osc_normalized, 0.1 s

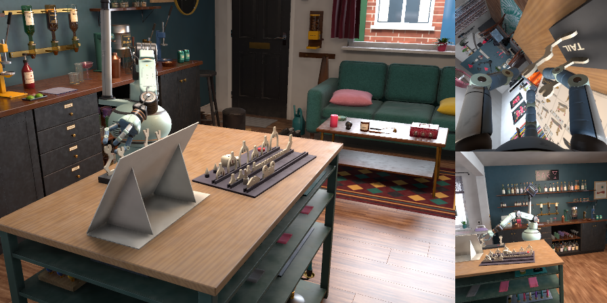R -754 -406 141, -88 4 -47, 15 -92 -35, 46, tips 0 -31 146, 26 16 146, -27 15 147. Base. Camera -2054 -1568 683, 84 44 -32, 46 -89 0

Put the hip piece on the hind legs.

[0.036, -0.001, 0.061, 0.000, 0.000, 0.000, 0.34, 0.000, 0.000, 0.000, 0.000, 0.000, 0.000, 0.000, 0.000, 0.000, 0.000, 0.000, 0.000]
